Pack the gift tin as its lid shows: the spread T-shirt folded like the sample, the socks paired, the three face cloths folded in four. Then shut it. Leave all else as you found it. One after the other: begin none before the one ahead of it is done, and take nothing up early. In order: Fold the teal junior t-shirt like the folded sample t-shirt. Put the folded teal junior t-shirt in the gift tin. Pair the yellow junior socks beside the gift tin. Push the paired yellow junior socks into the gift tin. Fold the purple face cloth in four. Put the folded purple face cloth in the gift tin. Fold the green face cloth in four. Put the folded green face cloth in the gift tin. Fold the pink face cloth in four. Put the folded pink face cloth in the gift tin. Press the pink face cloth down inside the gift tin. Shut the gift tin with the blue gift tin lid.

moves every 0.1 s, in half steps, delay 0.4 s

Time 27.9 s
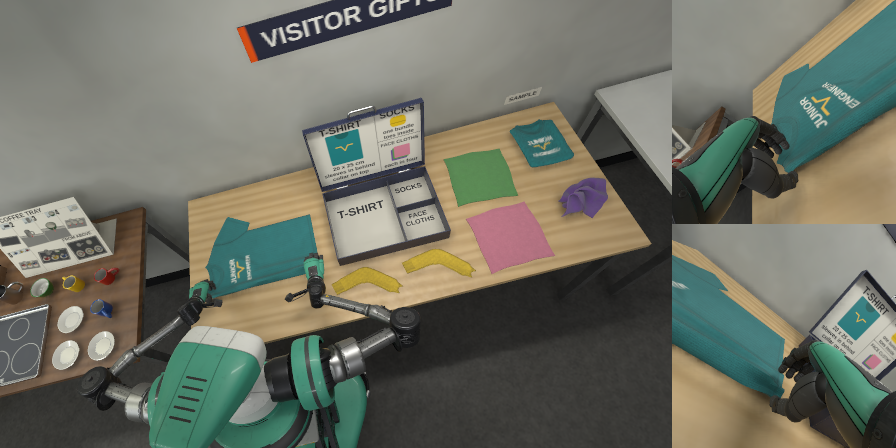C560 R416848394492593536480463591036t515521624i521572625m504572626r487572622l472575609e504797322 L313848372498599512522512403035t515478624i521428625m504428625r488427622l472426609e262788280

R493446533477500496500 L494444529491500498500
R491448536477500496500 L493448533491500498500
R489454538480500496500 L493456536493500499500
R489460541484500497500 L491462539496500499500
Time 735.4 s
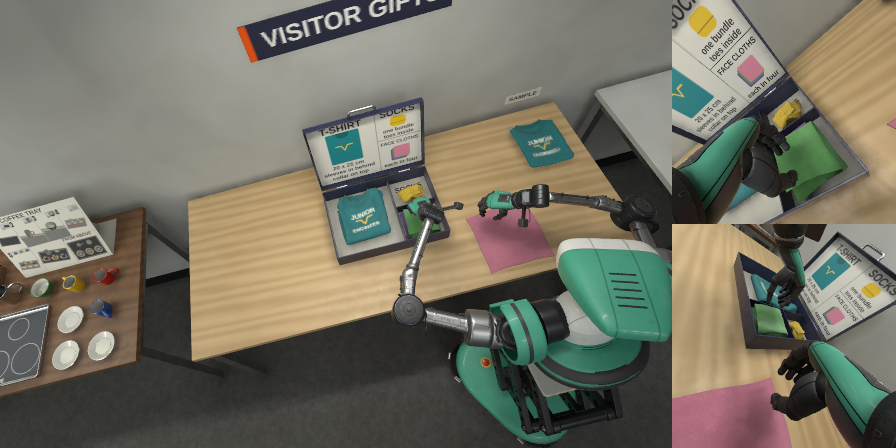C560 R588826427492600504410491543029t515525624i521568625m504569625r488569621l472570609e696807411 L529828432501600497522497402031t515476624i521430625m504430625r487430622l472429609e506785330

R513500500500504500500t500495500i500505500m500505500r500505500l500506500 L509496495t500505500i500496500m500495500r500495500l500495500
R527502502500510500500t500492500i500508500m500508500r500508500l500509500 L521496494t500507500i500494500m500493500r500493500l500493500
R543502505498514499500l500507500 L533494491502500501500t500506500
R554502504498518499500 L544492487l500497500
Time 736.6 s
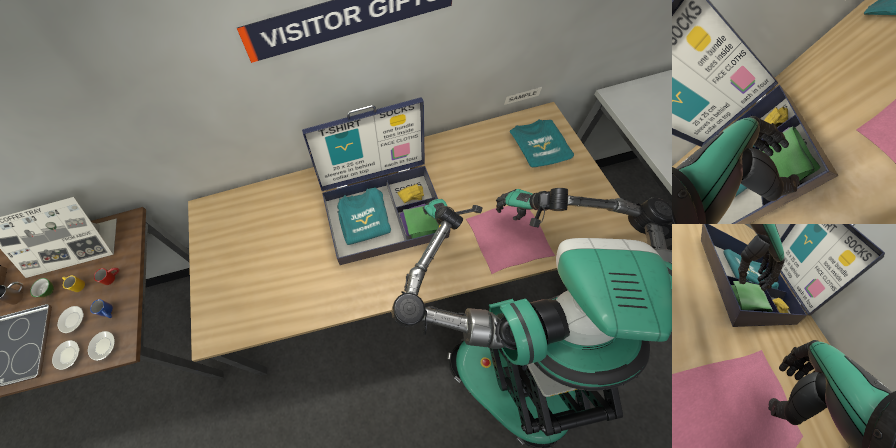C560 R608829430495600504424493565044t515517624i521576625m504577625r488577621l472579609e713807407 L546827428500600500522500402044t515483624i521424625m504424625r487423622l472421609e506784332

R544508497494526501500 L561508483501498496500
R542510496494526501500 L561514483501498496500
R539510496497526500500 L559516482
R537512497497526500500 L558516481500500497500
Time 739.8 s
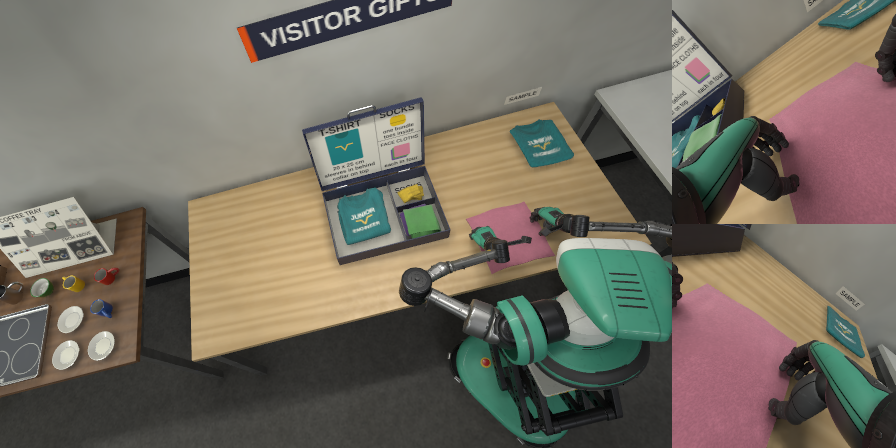C560 R638854427491600501475497597044t515517624i521576625m504577625r488577621l472579609e734813391 L587854413508600506526504403044t515483624i521424625m504424625r487423622l472421609e513790351

R500510500 L502510501
R500510500 L500510500
R500508500 L500510500
hold
hold
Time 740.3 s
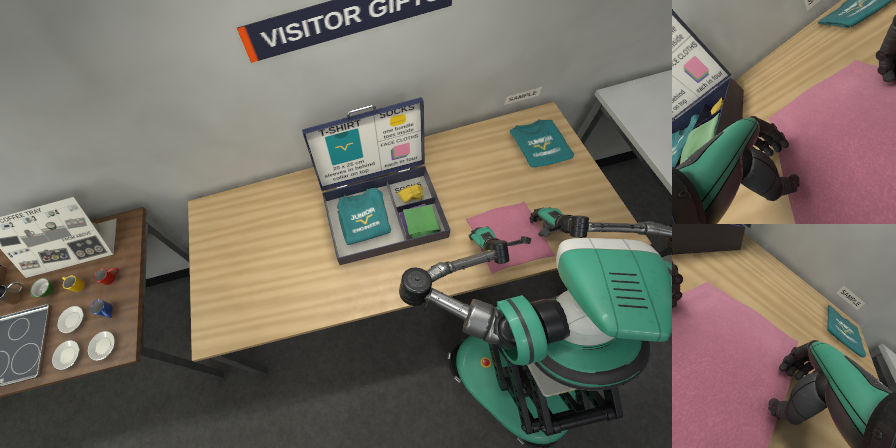C560 R638856427491600501475497597044t515517624i521576625m504577625r488577621l472579609e734814391 L587856413508600506526504403044t515483624i521424625m504424625r487423622l472421609e514791352

Rt500503500i500497500m500497500r500497500l500498500 Lt500497500i500503500m500503500r500504499l500504500
R500502500t500506500i500495500m500495500r500495500l500496500 Lt500495500i500505500m500505500r500506499l500506500
Rl500496500 Li500505500m500505500l500506500
Ri500495500m500495500r500495500l500496500 L500502500t500495500i500505500m500505500r500505500l500506500
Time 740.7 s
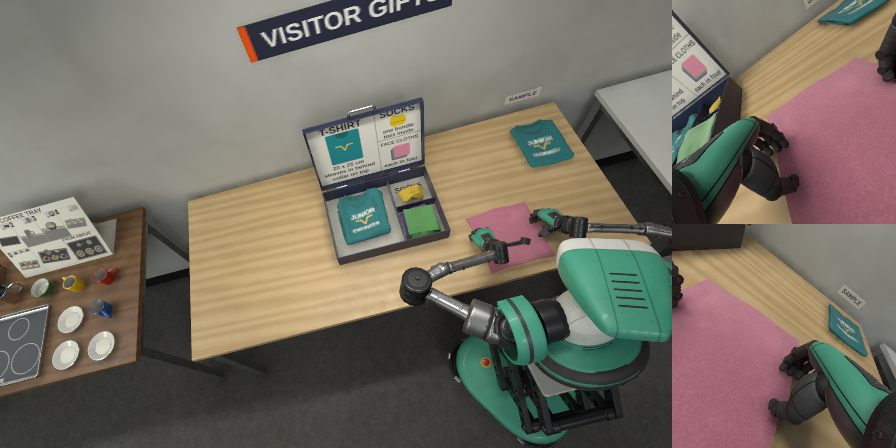C560 R638857427491600501475497597045t515517624i521576625m504577625r488577621l472579609e734814390 L587857414508600506526504403044t515483624i521424625m504423625r487423622l472421609e514791352

Rt500504500i500495500m500495500r500495500l500495500 Lt500496500i500505500m500505500r500504500l500505500
R500502500t500504500i500495500m500495500r500495500l500495500 Lt500496500i500505500m500505500r500504500l500505500
Rt500504500i500495500m500495500r500495500l500495500 Lt500496500i500505500m500505500r500504500l500505500
Rt500505500i500495500m500495500r500495500l500495500 Lt500495500i500505500m500505500r500504500l501505500
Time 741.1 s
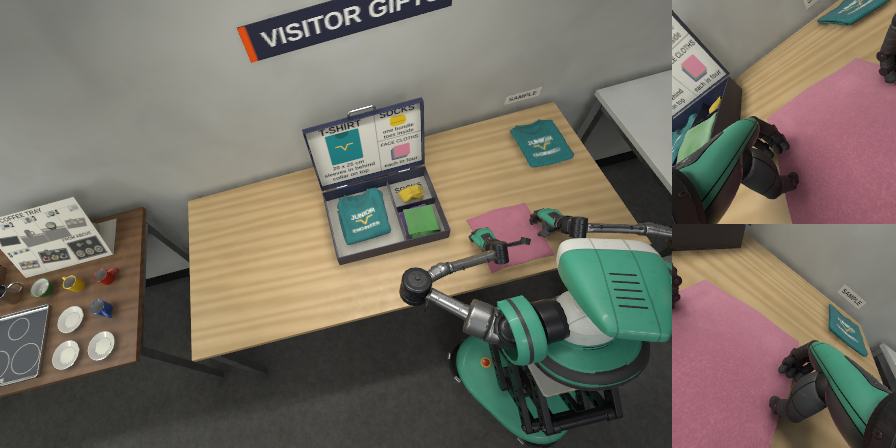C560 R638857427491600501475497597035t515521624i521571625m504572625r488571621l472574609e734814390 L587857413508600506526504403034t515479624i521430625m504429625r487429621l472429609e514791352

Rt500505500i500495500m500495500r500495500l500494500 Lt500495500i500506500m500505500r500504500l501505500
Rt500505500i500495500m500495500r500495500l500494500 Lt500495500i500506500m500505500r500504500l500505500
Rt500506500i500495500m500494500r500495500l501494500 Lt500494500i500506500m500506500r500504500l500505500
Rt500506500i500495500m500494500r500495500l501494500 Lt500493500i500506500m500506500r500504500l500505500
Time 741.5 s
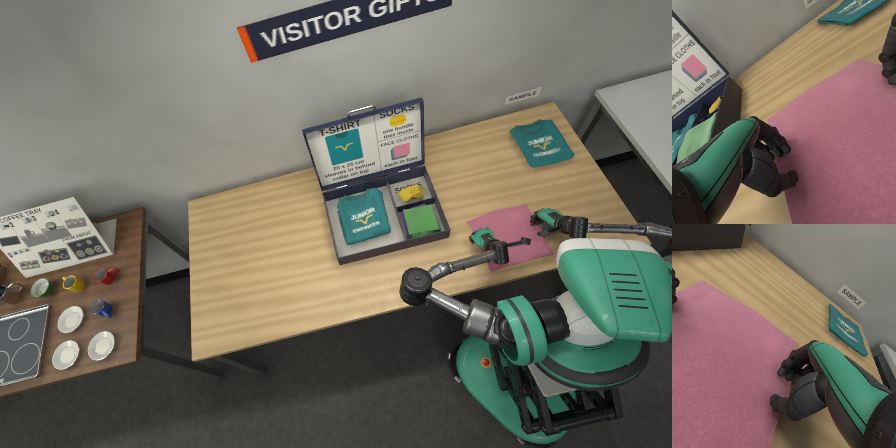C560 R638857427491600501475497597027t515524625i521565625m504566625r488565621l472568609e734814390 L587857413508600506526504403025t515476624i521436626m504435625r487435621l472435609e514791352

R500504500501500498500t500507499i500495500m500493499r500495500l500494500 Lt500493500i500507500m500506500r500504500l500505500
Rt500508499i500494500m500493499r500495500l500494500 Lt500493500i500507500m500506500r500504500l500505500
R500504500500500500500i500494500m500493499r500495500l500494500 Lt500492499i500507499m500506499r500504500l500505500
Rt499505500i500494500m501493499r500495500l500494500 Lt500491499i500506498m500507499r500505500l500505500
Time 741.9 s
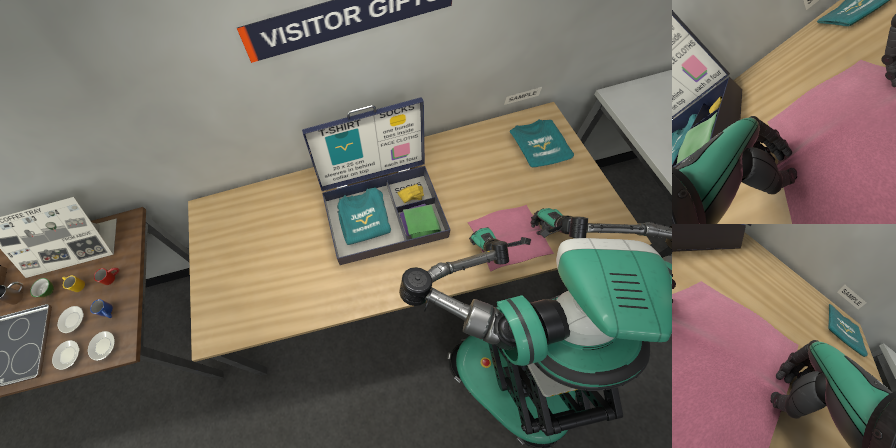C560 R637857427491600501475497597018t515528625i521559626m504562626r488558622l473560609e734814390 L587857414508600506526504403014t515471625i521443626m504441626r487440621l472441609e514791352

R502504501t499504500i500494499m501493499r500495500l500495500 Lt500495499m500507499r500505500l500505500
Rt499505500i500494498m500493499r500495500 Li500502499m500507499r500505500
Rt499501499m500494499 Lt500487497i500504499m500504498r500507500
Rt499501499i500497499m500495500 L498506499t502475492i499510496m501506496
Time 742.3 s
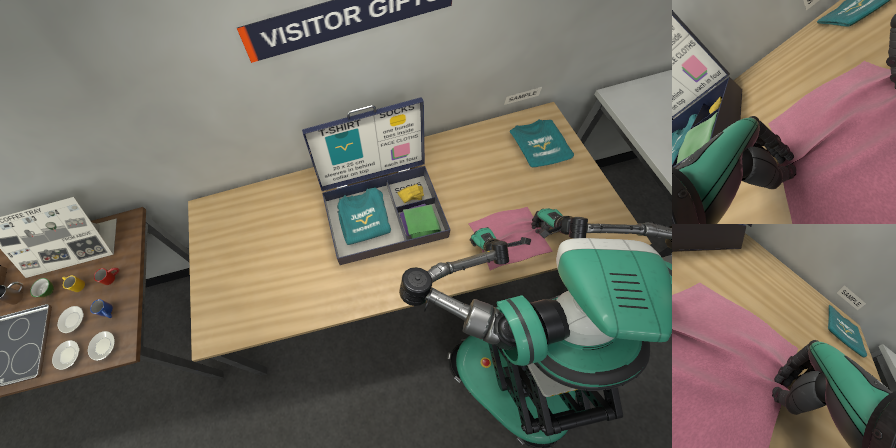C560 R637857427491600501474496597006t516534625i521553626m504556626r488552622l472552610e734814391 L587857414508600506526504403006t515468626i521449626m504446626r487445621l472448609e514791352

Rt500515495i499492497m500498498 Lt503465485i498516493m501509494
Rt501526491i498486495m500496497 Lt503463483i498518492m501511494
Rt503535485i497482492m501494495
hold
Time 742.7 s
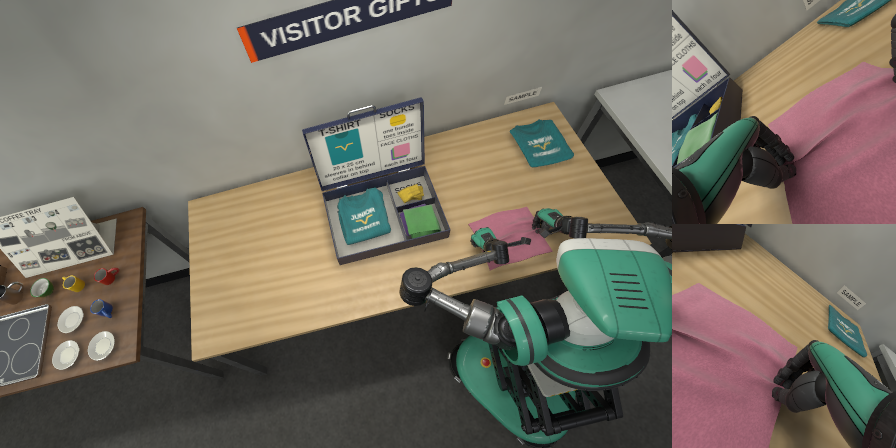C560 R637857427491600501474497597002t516533625i522551626m504549626r488547622l472549610e734814390 L588857413508600506526504403002t516466626i521450625m504447627r487452622l472451609e514791352

hold
Rt503532485i496482491m500491496
Ri496481491
Rt502533485
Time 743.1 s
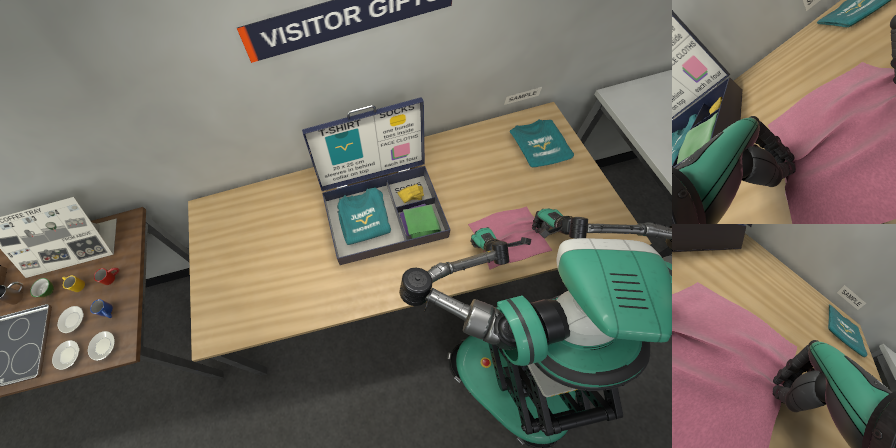C560 R637857427491600501474497597000t517537625i523550626m505550625r488547622l472549610e734814390 L588857413508599507526504403000t516464625i521451625m503448626r487454621l472451609e514791352

hold
hold
hold
hold
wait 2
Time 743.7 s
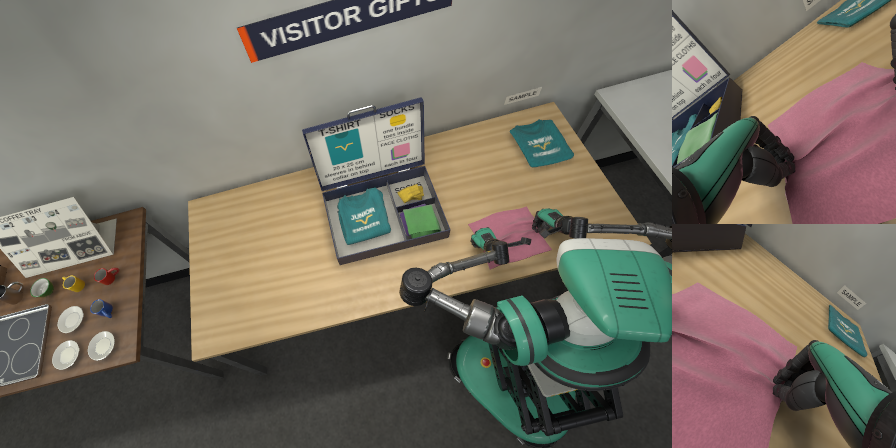C560 R637857426491600501474496597000t517538625i522551626m503548625r488547622l472549610e734814390 L588857413508599507525504403000t516464625i521451625m503448626r487454621l472451609e514791352

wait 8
R500500503 L497502500
R500494503 L496494502497500500500
R500484503 L496486502e497484497
R500476503498500499500 L499478502
R502470501 L500470503497502500500
R499466502497502500500 L500466503
R500468500 L499466502
R499466502 L499466502498500499500
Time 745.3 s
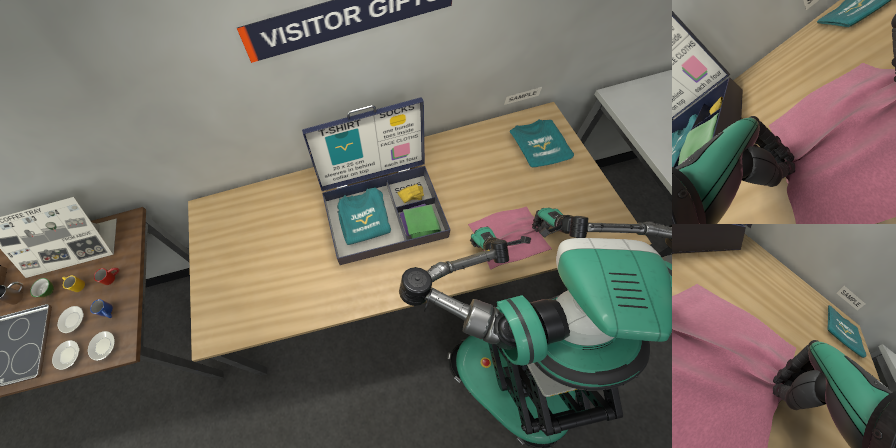C560 R637855427491600501474497597000t517538625i522551626m503548625r488547622l472549610e734814391 L587855414508600505526503403000t516464625i521451625m503451625r487454621l472451609e513789352

R499466502498500499500 L499466504497500500500
R499466502 L499466504497500500500
R500466503496502499500e495482509 L500464503496502499500
R500466500493502499500 L499466502496502499500
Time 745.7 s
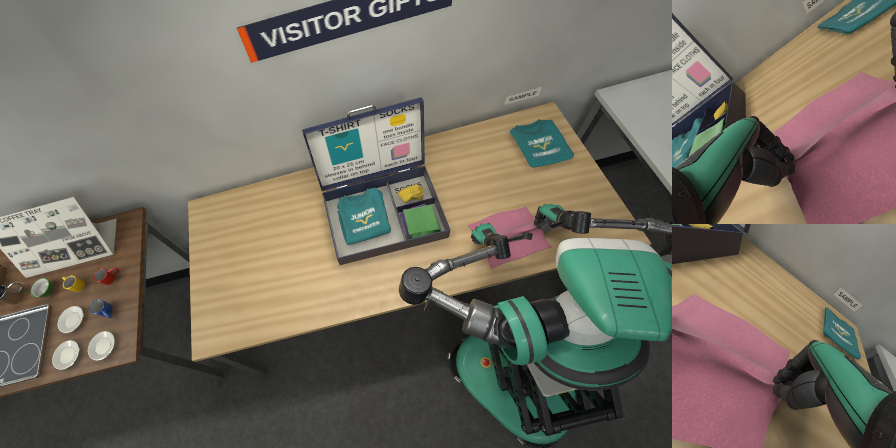C560 R637848427491600499475498597000t517538625i522551626m503548625r488547622l472549610e733811393 L587848414508600504525502403000t516464625i521451625m503451625r487454621l472451609e513786350

R500464500 L499464504496502499500
R500466500494500498500 L499466504493502499500
R499466502493502499500 L499466504493502499500
R499466502491502498500 L497468503493500499500
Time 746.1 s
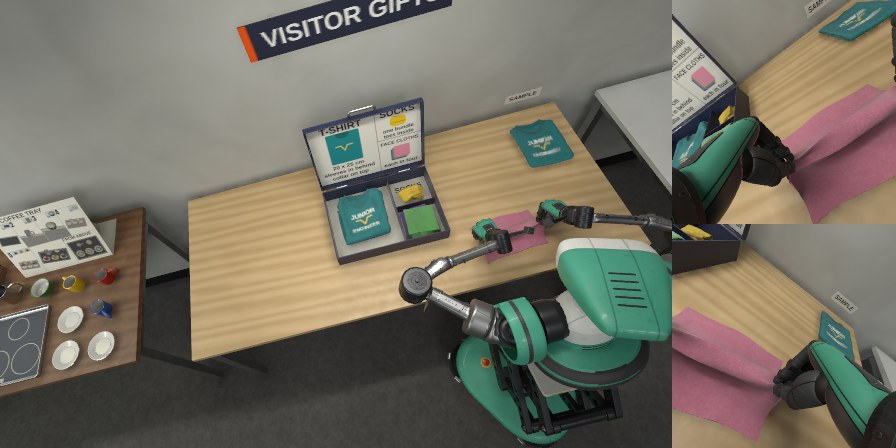C560 R637841428492600497476501597000t517538625i522551626m503548625r488547622l472549610e732808395 L587841415509600501524499403000t516464625i521451625m503451625r487454621l472451609e513783350

R500468500491502498500 L499468502491500498500
R500468500490500497500 L500470503490502497500
R500470500487500497500 L500470503487502497500e505482504
R500472500487502497500 L499472502487500497500e506482505
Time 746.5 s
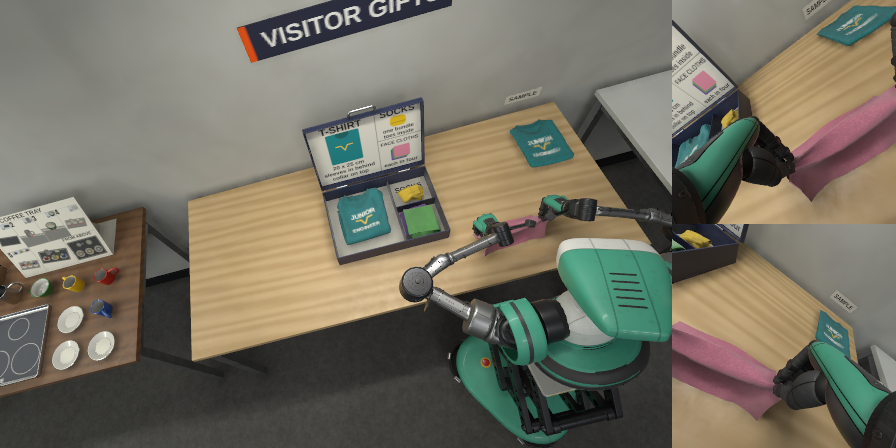C560 R637833428492599493477506597000t517538625i522551626m503548625r488547622l472549610e729806397 L587833416509600497523495403000t516464625i521451625m503451625r487454621l472451609e514781350

R500476500488502498500e488486511 L500476500488500498500e505486504
R501480498491500498500 L500480500491502498500
R500484497494500498500 L500484500493502499500
R500492497496500499500 L500492497
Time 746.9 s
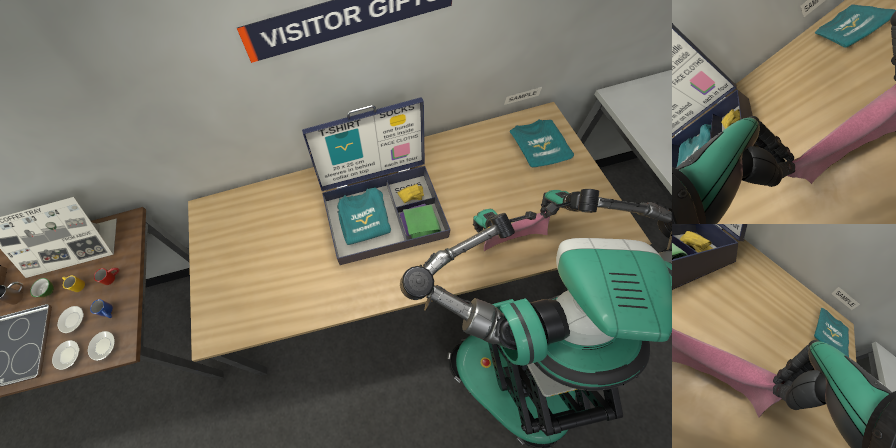C560 R637827427495599484478514596000t517538625i522551626m503548625r488547622l472549610e726804401 L587827416512599489522486403000t516464625i521451625m504452624r487454621l472451609e515777351

R500494500 L500494500497500500500
L500498500498500499500
hold
hold
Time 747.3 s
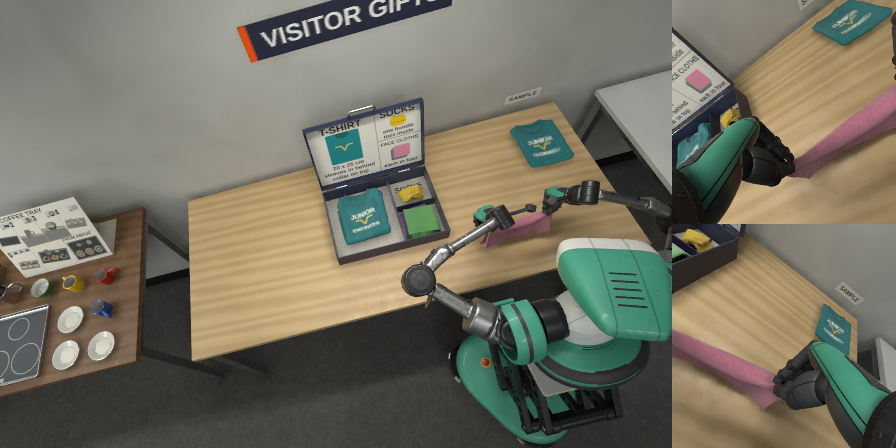C560 R637823427496598479479520596000t517538625i522551626m503548625r488547622l472549610e724802402 L587823415512598482521480404000t516464625i521451625m504452624r487454621l472451609e516776351

hold
hold
hold
hold
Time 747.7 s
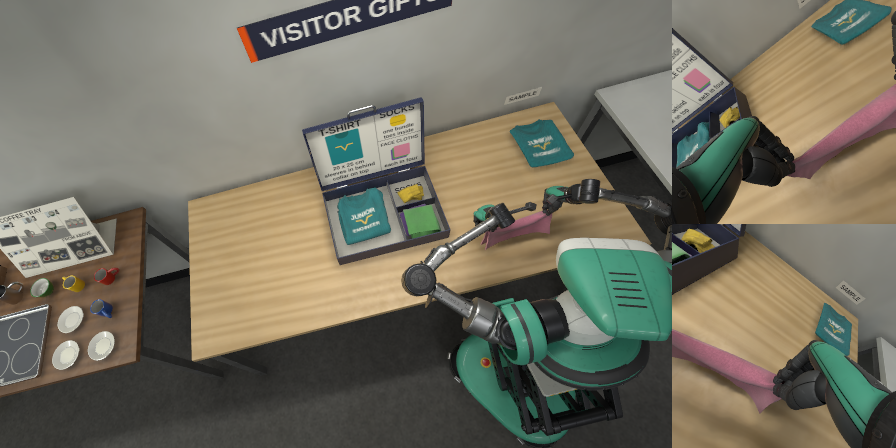C560 R637823427496598478479520595000t517538625i522551626m503548625r488547622l472549610e724802402 L587823416513597482521479404000t516464625i521451625m504452624r487454621l472451609e515776351

hold
hold
hold
hold
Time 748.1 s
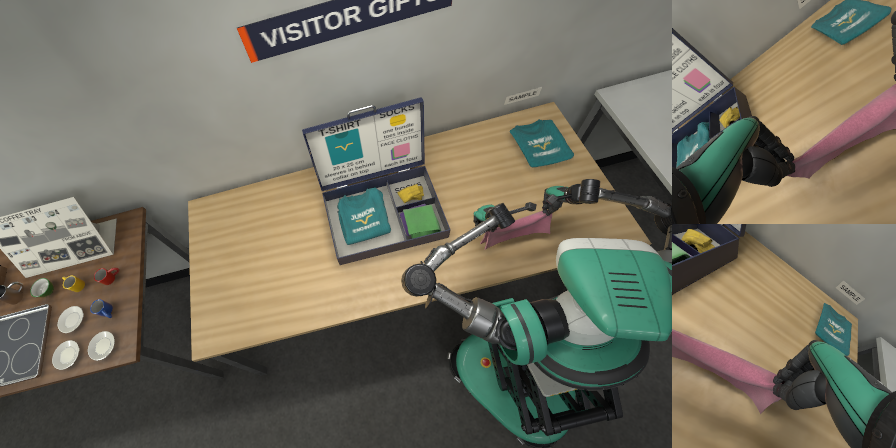C560 R637823427496598478479520595000t517538625i522551626m503548625r488547622l472549610e725802402 L587823416513597482521479404000t516464625i521451625m504452624r487454621l472451609e515776351

hold
hold
hold
hold
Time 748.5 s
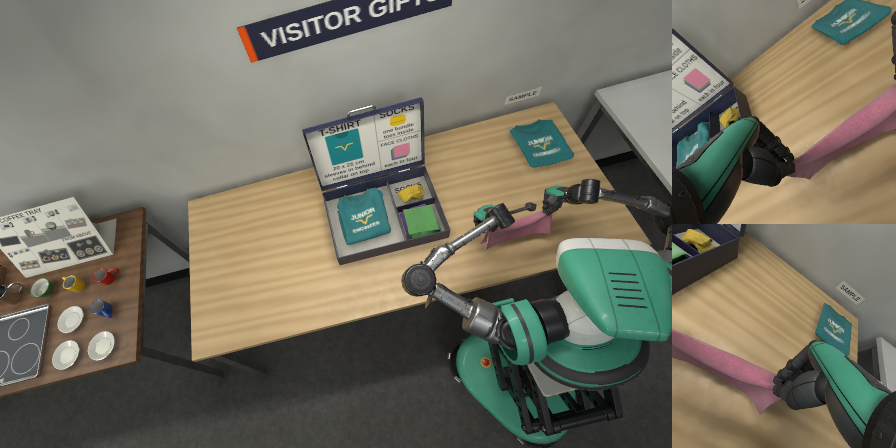C560 R637823427496598478479520595000t517538625i522551626m503548625r488547622l472549610e725802402 L587823416513597482521479404000t516464625i521451625m504452624r487454621l472451609e515776351

hold
hold
hold
hold
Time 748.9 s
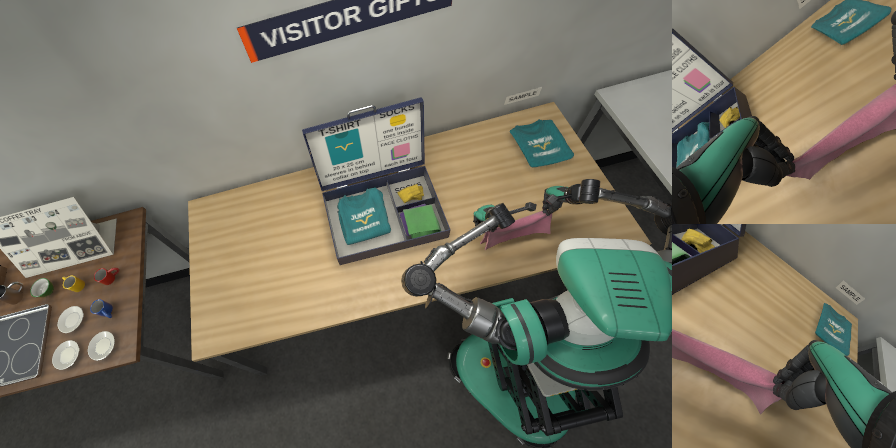C560 R637823427496598478479520596000t517538625i522551626m503548625r488547622l472549610e725802402 L587823416513597482521479404000t516464625i521451625m504452624r487454621l472451609e515776351

hold
hold
R500500500497500500500 L500500500497500500500
R500502500496500499500 L500502500496500499500
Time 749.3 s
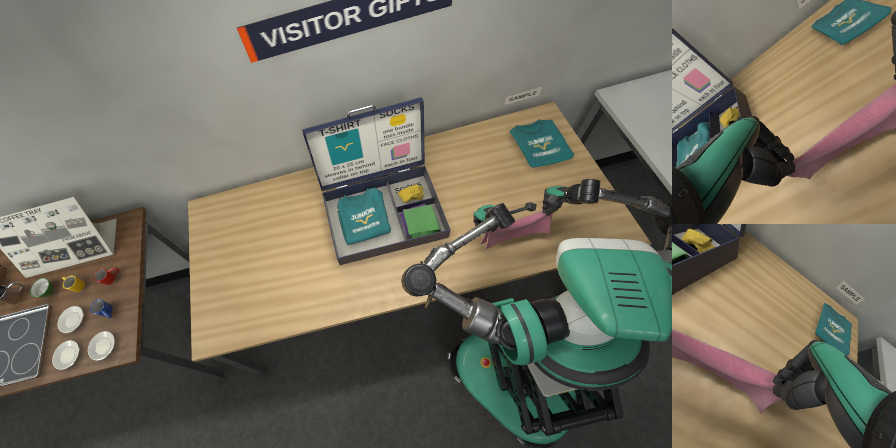C560 R637823427496598478479520596000t517538625i522551626m503548625r488547622l472549610e725802402 L587823416513597482521479404000t516464625i521451625m504452624r487454621l472451609e515776351

R500504500493500499500 L500504503494500498500
R499506502491500498500 L500506503491500498500
R500508503490500497500 L499508502488500498500
R499510504487500497500 L497510503488500498500
R499514504487500497500 L499514504488500498500
R499516504488500498500 L499516507488500498500
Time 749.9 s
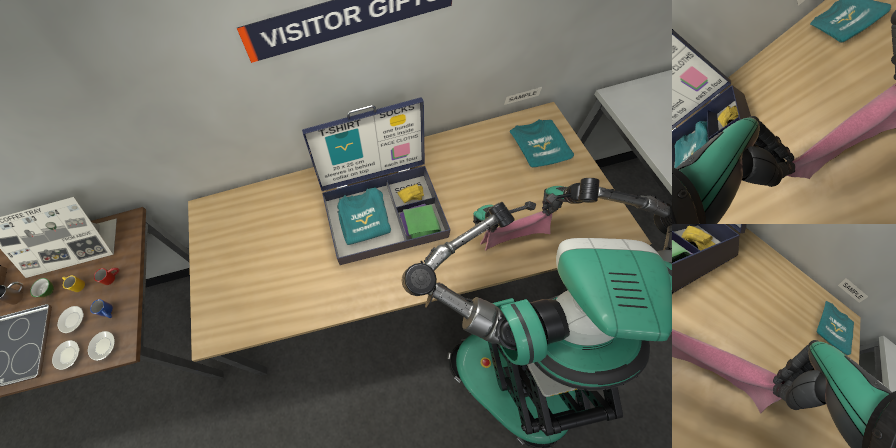C560 R637824427497597474479524595000t517538625i522551626m503548625r488547622l472549610e724802402 L587824416514597478521476405000t516464625i521451625m504452624r487454621l472451609e516776353

R497518513491500498500 L497518513490500497500
R495520522491500498500 L496518520491500498500
R495522527491500498500m502493496 L494522526491500498500
R494522529493500499500 L493522530491500498500
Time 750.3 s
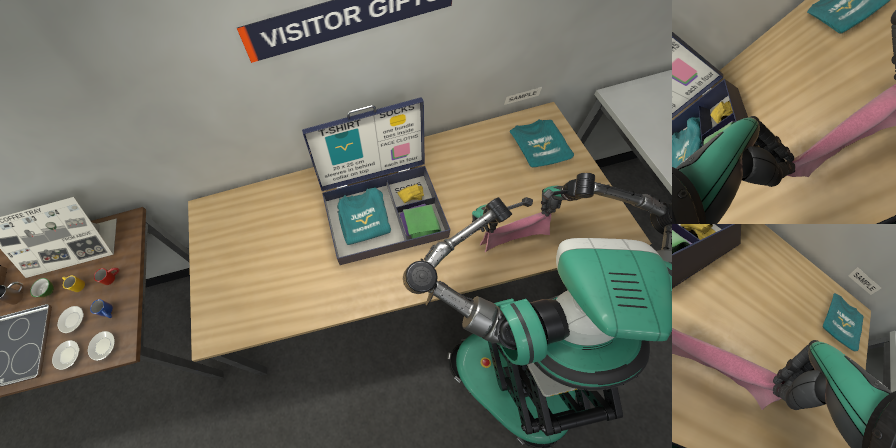C560 R637826428499594466479533592000t517539625i522551626m503548625r488547622l472549610e722803403 L587826416515594470520467408000t516464625i521451625m504452624r487454621l472451609e517777355

R495522527496500499500 L494522529494500498500
R494522526496500499500 L495522525496500499500
R495520525 L495520525
R495520525497500500500 L495520525497500500500
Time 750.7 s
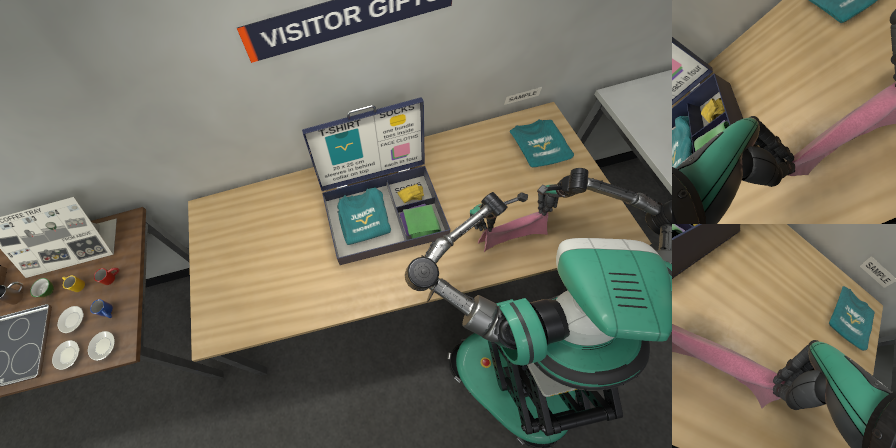C560 R636830432500591460480540590000t517538625i522551626m504548625r488547622l472549610e719805405 L586831421517591463520460410000t516464625i521451625m504452624r487454621l472451609e519780359

R495520525496502499500 L495520525
R495522525 L495522525497500500500e513504516
R495522525498500499500 L492522525496500499500e513504516
R495520525498500499500 L495520525e513508516
